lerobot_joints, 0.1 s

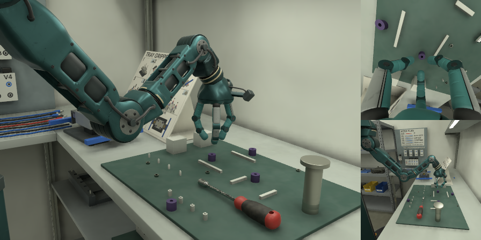R joints 32 34 93 -10 -89 -168, 508 -291 78, 0 1 -100, -68 74 1, 34, tips 0 -25 153, 22 13 152, -22 13 153. Torso joints 665. Base. Camera -393 -400 361, 94 21 -26, 22 -98 0
{"j1.pos": 32.2, "j2.pos": 34.4, "j3.pos": 93.1, "j4.pos": -9.6, "j5.pos": -88.9, "j6.pos": -167.8, "grip.pos": 23, "thumb_x.pos": 0.0, "thumb_y.pos": -25.5, "thumb_z.pos": 152.6, "index_x.pos": 21.7, "index_y.pos": 12.5, "index_z.pos": 152.0, "middle_x.pos": -21.7, "middle_y.pos": 12.5, "middle_z.pos": 152.7, "t1.pos": 664.9, "forward.pos": 0.0, "left.pos": 0.0, "turn_left.pos": 0.0}

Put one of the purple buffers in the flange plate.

{"j1.pos": 32.1, "j2.pos": 33.8, "j3.pos": 93.0, "j4.pos": -9.7, "j5.pos": -88.2, "j6.pos": -167.6, "grip.pos": 23, "thumb_x.pos": 0.0, "thumb_y.pos": -25.1, "thumb_z.pos": 152.5, "index_x.pos": 22.2, "index_y.pos": 12.4, "index_z.pos": 152.1, "middle_x.pos": -21.9, "middle_y.pos": 12.6, "middle_z.pos": 153.1, "t1.pos": 664.8, "forward.pos": 0.0, "left.pos": 0.0, "turn_left.pos": 0.0}
